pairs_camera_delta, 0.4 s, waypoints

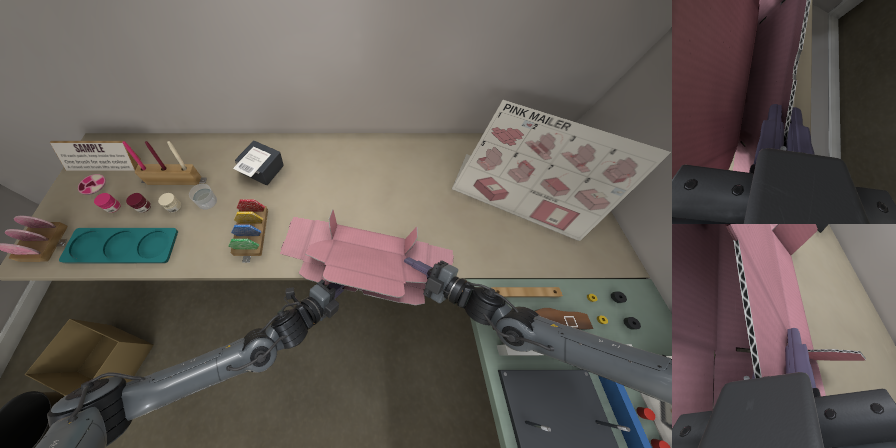R 210 116 738, -69 -38 61, 20 -92 -34, 9. L 24 166 742, 64 -39 66, -11 80 59, 7. Base. Head 0 62. Camera 753, 0 -47 -88

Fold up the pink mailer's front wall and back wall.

R: position x=-2 y=+7 z=+10 rotation rx=-2.8 ry=+0.8 rz=-0.6 grip=-9 | L: position x=+1 y=+1 z=-3 rotation rx=-0.1 ry=+1.0 rz=+0.9 grip=-7 | base forward=+0 left=+0 turn_left=+0.0
